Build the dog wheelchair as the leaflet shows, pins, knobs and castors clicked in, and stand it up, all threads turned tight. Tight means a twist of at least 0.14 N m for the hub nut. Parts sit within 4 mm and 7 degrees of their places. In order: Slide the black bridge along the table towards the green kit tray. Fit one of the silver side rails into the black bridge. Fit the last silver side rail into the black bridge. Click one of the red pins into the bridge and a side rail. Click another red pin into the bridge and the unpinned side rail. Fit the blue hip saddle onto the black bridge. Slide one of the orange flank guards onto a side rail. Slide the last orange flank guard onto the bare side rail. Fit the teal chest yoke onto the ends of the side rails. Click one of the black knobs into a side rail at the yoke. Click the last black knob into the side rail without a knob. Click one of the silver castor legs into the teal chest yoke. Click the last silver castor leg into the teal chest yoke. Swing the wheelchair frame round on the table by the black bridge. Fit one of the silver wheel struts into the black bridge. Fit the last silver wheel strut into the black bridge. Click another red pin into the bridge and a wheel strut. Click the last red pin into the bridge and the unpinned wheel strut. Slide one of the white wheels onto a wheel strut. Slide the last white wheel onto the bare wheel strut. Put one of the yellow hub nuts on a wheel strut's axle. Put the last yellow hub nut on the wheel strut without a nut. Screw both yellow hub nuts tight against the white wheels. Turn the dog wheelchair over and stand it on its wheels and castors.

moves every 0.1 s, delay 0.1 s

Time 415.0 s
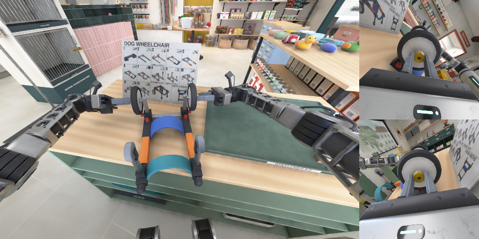C543 R518573365401500489489534594027e587556303 L452573357599500512510441420026e406565280 E493543

R500501500442501493500 L500500500558500507500
R500501500442501493500 L500500500558500507500
R500501500442500493500 L500500500558501507500
R500501501442500493500e499491504 L500500500558501507500
R500501501442500493500 L500500500558500507500
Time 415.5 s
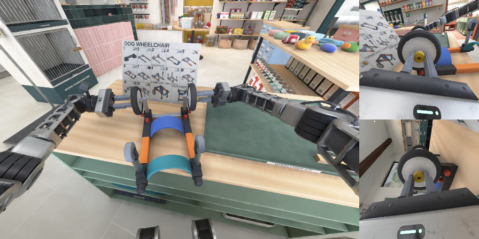C543 R518573365401500489498599514027e588553304 L452573358599500512511543410026e409567280 E493543

R501501500446500493500 L500500500554500506500
R501501500466500495500 L500501500534500504500
R500501500488500497500 L500501500512500502500
R500500500 L500501500502500501500
R500500500500500499500
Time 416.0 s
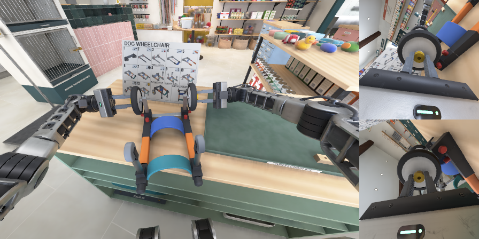C543 R518573365401500489506583445027e588550305 L452573358599499512505593462026e410569280 E493543

hold
R500501500504500500510 L500501500495500500511
R501501500524500502500 L500501500476500498500
R500500500545500504500 L500500500455500495500
R500499500556499506500 L499498500444500494500
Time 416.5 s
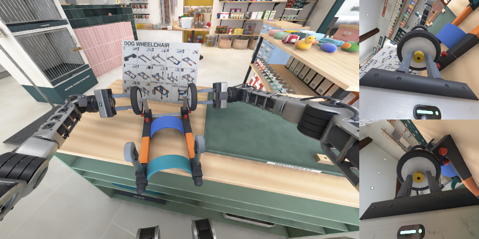C543 R518573365401500489506586450037e588551304 L452573358599499512506590456037e410568280 E493543

R500500500558499506500e499504499 L500499500442501493500
R500500500558500507500 L500500500442500493500e494493501
R500500500558500507500 L500500500442500493500
R500500500558500506500 L499500500442500494500
R500500500558500506500 L500500500442500493500
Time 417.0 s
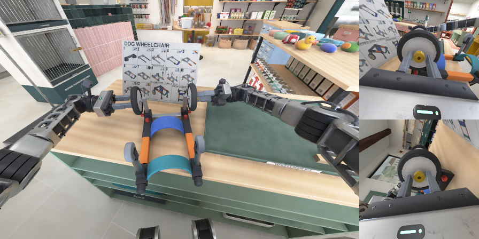C543 R518573365401501489494582557037e588554303 L452573357599500512512498401037e407566280 E493543

R500500500558499507500 L500500500443500493500
R499500500558499507500 L500500500443500493500
R500500500557500506500 L500500501442500494500
R500500500558500506500e500503499 L500500500442500494500
R500500500558500506500 L500500500442500493500
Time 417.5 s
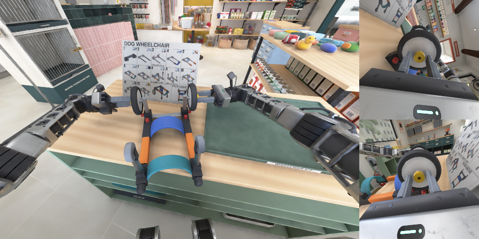C543 R518573365401501489489498599037e587558302 L452573357599500512506416446037e406564280 E493543

R500499500558499507500 L500500500442500493500
R500500500558499507500 L500500500442500494500
R500501500554500506500 L500500500446500494500
R500500500534500503500 L500500500466500496500
R500500500512500501500
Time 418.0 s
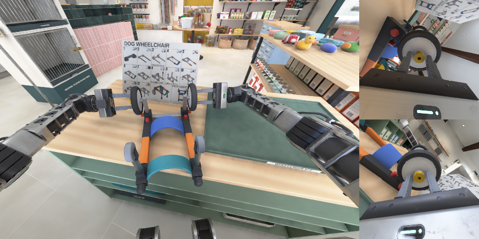C543 R518573365401500489496407538037e586561301 L452573358599500512494417555037e404561280 E493543

L500500500498500500500
hold
hold
R500500500476500497484 L500500500524500503483
R500500500453500495500 L500500500548500505500
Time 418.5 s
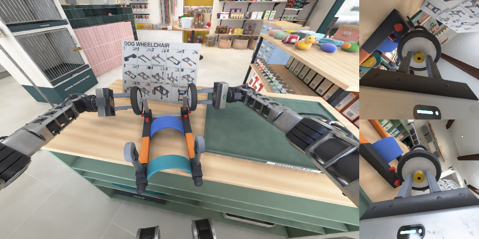C543 R518573365401500489497404528037e586561301 L452573358599500512493424564037e404561280 E493543

R500500500443500494500e504492502 L500500500557500506500
R500500500442500494500 L500500500558500507500
R500500500442500493500 L500500500558500507500
R500500500442501493500 L500500500558500507491
R500500500442501493490 L500500500558500507500
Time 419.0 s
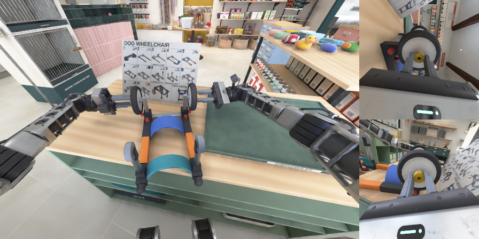C543 R518573365401501488489470595027e587557302 L452573358599500512504404472026e405563280 E493543

R501500500442500494500 L500501500558500507500
R501500501442500493500e500490503 L500501500558500507500
R501500500442501493500 L500501500558500507500
R501500500442501493500 L500501500558500507500
R501501500442500493500 L500501500558500507500
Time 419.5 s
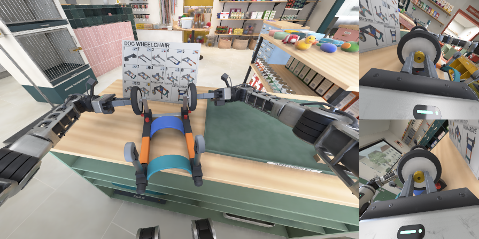C543 R518573365401501489492570571027e588554303 L453573358599500512512480403026e407566280 E493543

R501501501442500493500 L500501500558500507500
R501500501442500493500 L500501500558500507500
R501500500442500492500e501490503 L500500500558500507500
R501500500446500493500 L500500500554500507500
R501501500466501495500 L500500500534500505500
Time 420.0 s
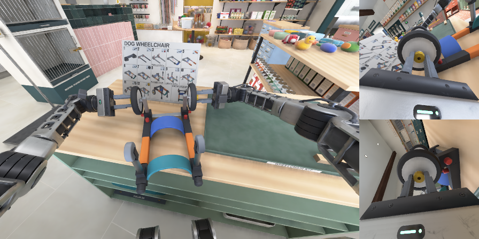C543 R517573365401500488503596472027e587551305 L452573358599499512508577437026e410568280 E493543

hold
R501501500498500499500 L500501500502500501500
hold
hold
R500500500524500502510 L500500500476500498511
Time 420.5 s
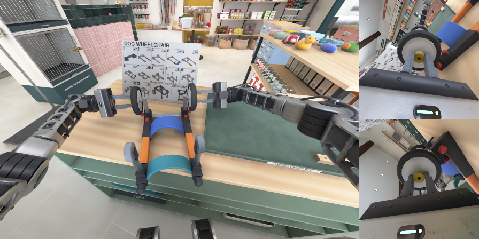C543 R518573365401500489506583444027e588550305 L453573358599499512505593463026e410568280 E493543

R500500500548500504500 L500500500452500495500
R500500500558500505500 L500500500442500493500
R500500500558499506500 L500500500442500493500
R500500500558499506500e499504499 L500500501442500494500
R500500500558500507500 L499499501442500494500
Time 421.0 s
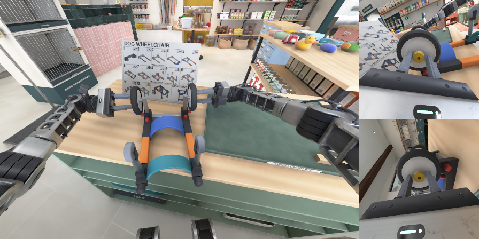C543 R518573365401501489499598518037e588553304 L453573357599500512511540409037e408567280 E493543

R500500500558500507500 L499499500442500493500
R500501500558500506500 L500500500442500493500
R500500500558500506500 L501500500442500493500
R500500500558499507500e498504499 L500500500442500493500e494493499
R499500500558499507500 L500500500443500493500
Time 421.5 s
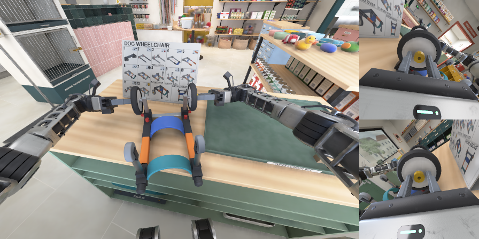C543 R518573365401501490490530595037e588556302 L453573358599500512509438422037e407565280 E493543

R500499501558500506500 L499500500443500494500
R500500500558500506500 L500500500442500494500
R500500500558499506500 L500500500442500494500
R500500500558499506500 L500500500442500493500
R500500500554500506500 L500500500446500494500
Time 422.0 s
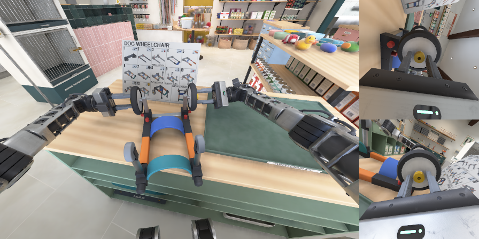C543 R518573365401501489492430571037e586559302 L452573358599500512498402518037e404562280 E493543

R500500500534500504500 L500500500466500496500
L500500500487500499500
L500500500498500500500
hold
R500500500496500500484 L500500500505500500484
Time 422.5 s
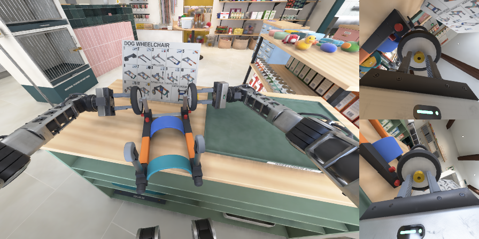C543 R518573365401501489496404527037e586561301 L452573358599500512493424565037e404560280 E493543

R500500500476500498500e502495501 L500500500524500503500
R500500500455500495500 L500500500545500505500
R500500500444500494500 L500500499556500506500
R500500500442500493500 L500500500558500507500
R500500500442500493490 L500500500558500507490
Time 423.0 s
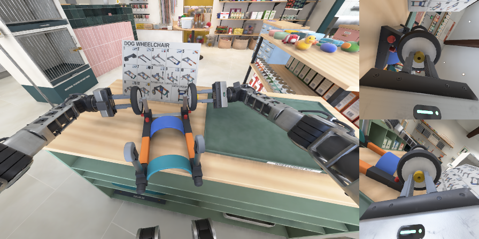C543 R518573365401500489492433574027e586559302 L452573358599500512498401514027e404562280 E493543

R500500500442501493500 L500501500558500507500
R500500500442501493500e504491502 L500501500558500507500
R500500500442500494500 L500501500558500507500
R500500500442500494500 L500501500558500507500
R500500500442500493500 L500501500557500507500
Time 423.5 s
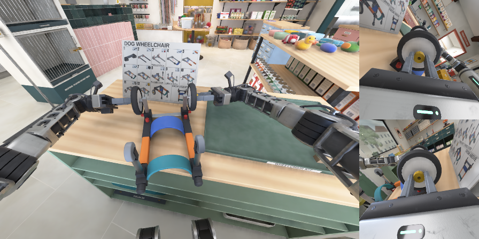C543 R517573365401500489490534593026e587556303 L453573358599500512509441420027e406565280 E493543

R500500500442500493500 L500501500557500507500
R500501500442501493500 L500501500558500507500
R500501500442501493500e503491502 L500501500558500507500
R500501500442500493500 L500501500558500507500
R501501501442500493500 L500501500558500507500
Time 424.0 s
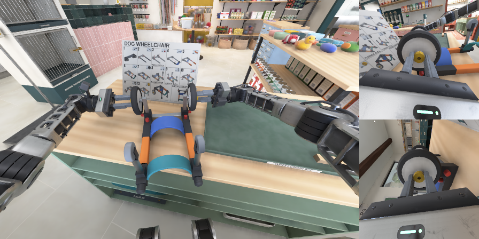C543 R517573365401500489498599514026e588553304 L453573358599499512511543410027e408567280 E493543

R500501500446500493500 L500500500554500507500
R500501500466500495500 L500500500534500505500
L500500500513500502500
R500501500498499499500
hold
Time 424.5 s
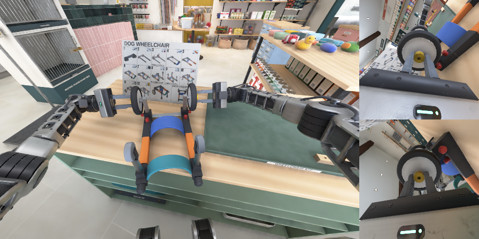C543 R517573365401500489506583445026e588550305 L453573358599499512505592462027e410568280 E493543

hold
R500500500524500502511 L500501500476500498510
R500501500548500505500 L500501500452500495500
R500500500558500506500 L500500500443500494500
R500500500558500506500e501503499 L500499501442500493500
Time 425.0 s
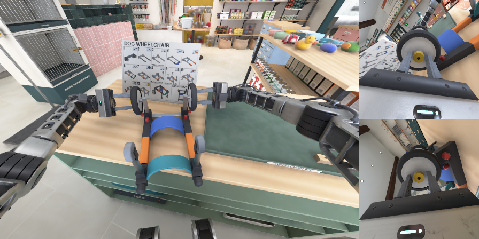C543 R517573365401500489503597475037e588552304 L453573357599500512508574434037e409568280 E493543

R500499500558500506500 L500499501442500493500
R500500500558500506500 L500500500442500493500
R500500500558500507500 L500500499442500493500
R500500500558499507500 L500500500442500493500
R500500500558499506500 L500500501442500494500
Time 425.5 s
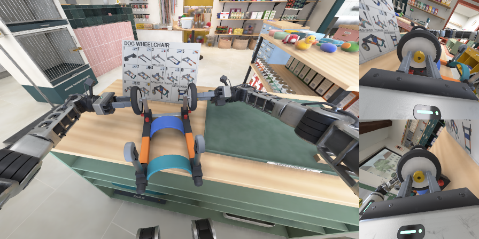C543 R517573365401501489494575566037e588555303 L453573358599500512512487402037e407566280 E493543

R500500501558500506500 L499500500442500494500
R500500500557500507500e499504499 L499500500442500493500
R500500500557499507500 L500500500442500493500
R500500500558500506500 L501500500442500493500
R500500500558500506500 L500500500442500493500
